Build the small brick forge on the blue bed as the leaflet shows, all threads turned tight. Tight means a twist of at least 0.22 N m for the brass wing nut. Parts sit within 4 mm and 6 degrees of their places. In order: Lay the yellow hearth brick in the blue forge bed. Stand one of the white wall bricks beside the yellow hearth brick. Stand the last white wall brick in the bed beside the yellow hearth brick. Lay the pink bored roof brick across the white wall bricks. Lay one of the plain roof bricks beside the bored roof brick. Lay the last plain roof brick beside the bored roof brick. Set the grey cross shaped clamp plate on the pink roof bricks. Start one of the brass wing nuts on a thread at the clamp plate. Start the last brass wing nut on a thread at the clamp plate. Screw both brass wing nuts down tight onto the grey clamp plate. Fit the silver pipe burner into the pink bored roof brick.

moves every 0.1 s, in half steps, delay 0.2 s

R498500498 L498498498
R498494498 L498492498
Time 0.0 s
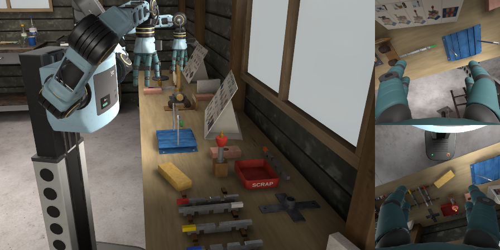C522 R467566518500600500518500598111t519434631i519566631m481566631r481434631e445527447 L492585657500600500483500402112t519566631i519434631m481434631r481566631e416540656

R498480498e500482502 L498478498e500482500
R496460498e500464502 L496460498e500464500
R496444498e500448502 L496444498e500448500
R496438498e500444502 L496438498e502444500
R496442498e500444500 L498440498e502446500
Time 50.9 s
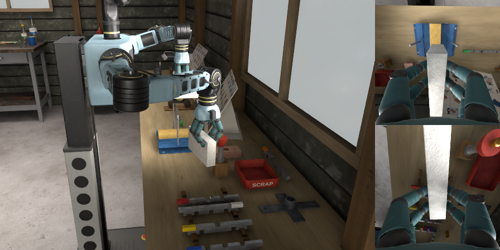C522 R513618515501600499593500536025t519479630i519521631m481520631r481479631e461559457 L490594628500600500485500599025t519519630i519479631m481478631r481519631e462551694

B485545499
B487538500
Rt500529486i500456470m500455469 B489531500
B492524500
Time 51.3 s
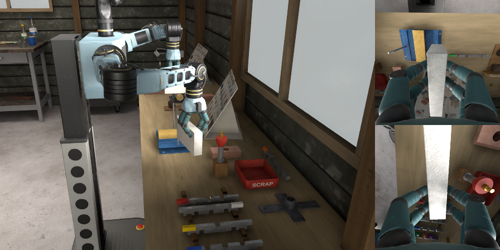C522 R504618532501600499593500536025t519479630i519521631m481520631r481479631e451559475 L482594645500600500486500599025t519519630i519479631m481478631r481519631e453552712

B494517500
B497509500
hold
hold
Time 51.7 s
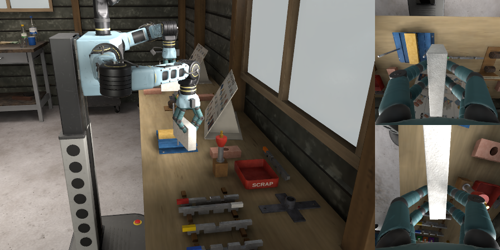C522 R501618537501600499593500536025t519479630i519520631m481520631r481479631e448559482 L479594651500600500486500599025t519519630i519479631m481478631r481519631e449552719

hold
hold
hold
hold
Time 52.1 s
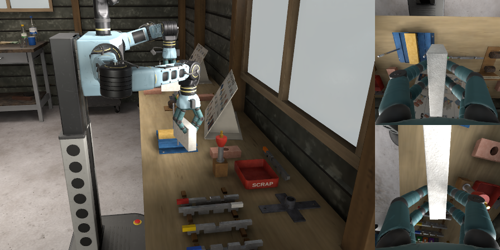C522 R502619536500600500593500536025t519479630i519520631m481520631r481479631e448559482 L480594649500600500486500599025t519519630i519479631m481478631r481519631e449551719

hold
hold
L496498496
L494500480
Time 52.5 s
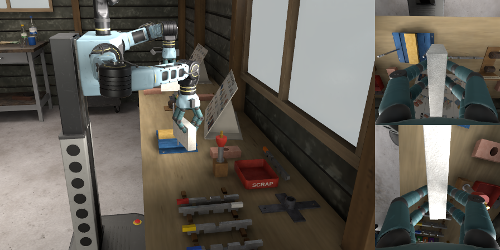C522 R502619537501600499593500536025t519479630i519520631m481520631r481479631e448559482 L480594650500600500486500599025t519519630i519479631m481478631r481519631e449551719

L489504458
L483510426
L478518400498500498500
L478542392
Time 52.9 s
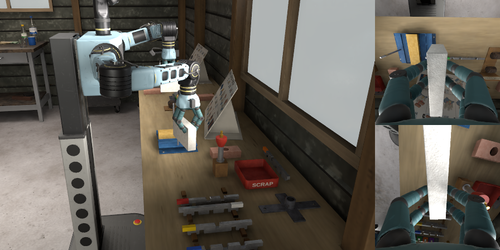C522 R502619537501600499593500536025t519479630i519520631m481520631r481479631e448559482 L479595644500600500485500599025t519519630i519479631m481478631r481519631e454551716

L478570400
L483602430e545538447
L489622462e526550472
Re504500500 L492624486e510554488
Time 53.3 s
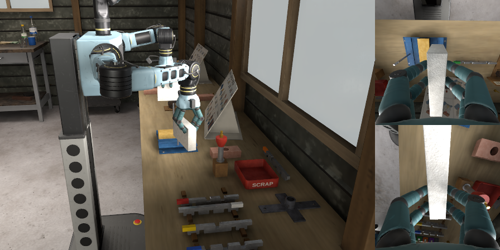C522 R502619536500600500593500536025t519479630i519520631m481520631r481479631e448559482 L476608627500600500486500599025t519519630i519479631m481478631r481519631e465554704

L494614498e504552494
L494592502e500544498
L496568502e500532496
L496542502e498520502
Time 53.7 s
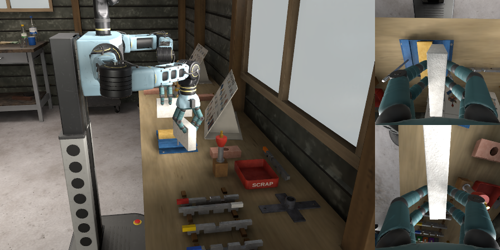C522 R502619537501600499593500536025t519479630i519520631m481520631r481479631e448559482 L475626626500600500485500599025t519519630i519479631m481478631r481519631e466562702

L498522502e498512502
Le498506504
L498502504
Lt500473488i501545468m501545469r501458472
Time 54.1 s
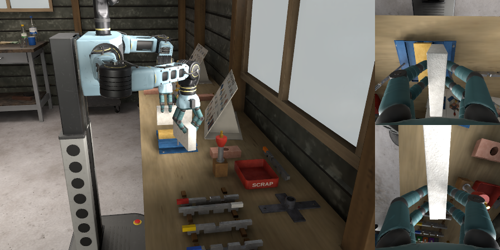C522 R502619536501600500593500536025t519479630i519520631m481520631r481479631e448559482 L475631626501600499486501599025t519520630i519479631m481478631r481519631e466565702

hold
hold
hold
hold
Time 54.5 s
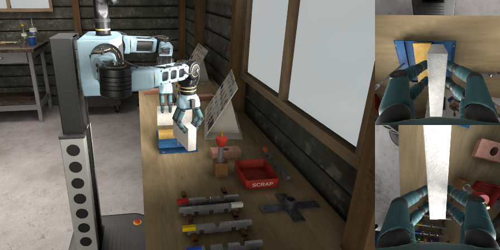C522 R502619536501600500593500536025t519479630i519520631m481520631r481479631e448559482 L475631626501600499486501599025t519520630i519479630m481478631r481519631e466566702

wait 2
L498514502500498498500
L498534502502496498500
L496550502
L496554502
L496548502
L496540502
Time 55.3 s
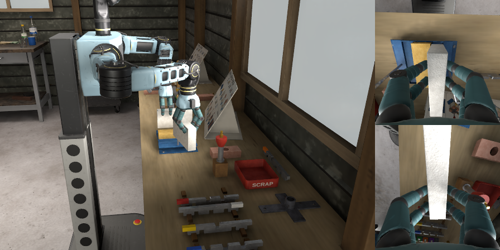C522 R502619536501600500593500536025t519479630i519520631m481520631r481479631e448559482 L476636626501600500484500599025t519520630i519479630m481478631r481519631e466569701

L498526502
Rt499529487i500456469 L498514502
L498506502
hold
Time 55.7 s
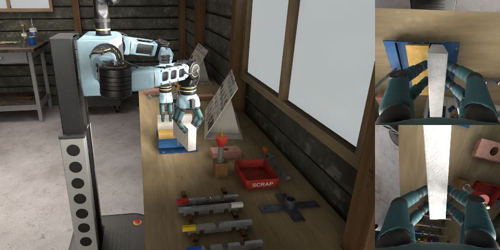C522 R502619536501600500593500536025t519479630i519520631m481520631r481479631e448559482 L475643626501600500484500599025t519520630i519479630m481478631r481519631e466572700

hold
R496486524502488500500 Lt500478491i501536479m501536480r501466481
R495476548502474500500 Lt500492498i500514496m500514496r500487496
R495462584502454500500 Lt500501500i500499500m500499500r500501500
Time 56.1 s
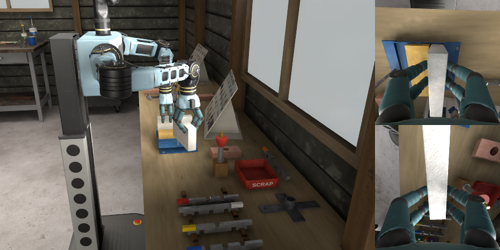C522 R502618537501600500593500537025t518479630i519520631m481520631r481479631e448559482 L476644626501600500484500599025t519520630i519479630m481478631r481519631e466572700

R496452612502438500500 L496498502t500503500i500497500m500497500r500503500
R494444636502424500500e603472558 Lt500505500i500496500m500496500r500505500
R494438648502418500500e613464578 L498492502t500507500i500494500m500495500r500508500
R492436654502414502500e613460592 L498472502m500495500
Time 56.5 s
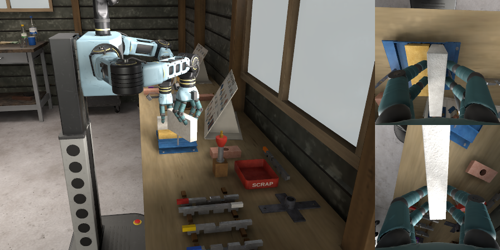C522 R501611556501600500573499568025t518479630i519520631m481520631r481479631e460557488 L475643626501600500484500599033t519524631i519475631m481474631r481523631e466572700

R492434656502412502500e610462606 L498446502i500497500m500498500r500504500e502468508
R490438658504410502500e600464620 L498410504e500452512
R490448658504410502500e590470629 L498380512e496438520
R490478654504414502500e576484631 L500362532
